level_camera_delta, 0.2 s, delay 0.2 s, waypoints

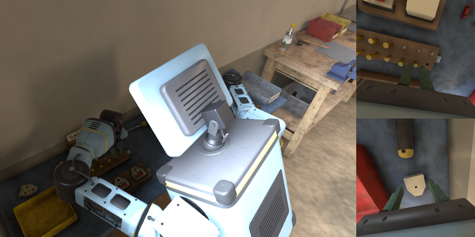R 10 931 1072, 0 100 0, -66 0 75, 64. L -213 904 722, 0 100 0, 75 0 67, 21. Base. Camera 973, 5 68 73, 100 -7 0

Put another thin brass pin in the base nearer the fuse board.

L500500500500500500500
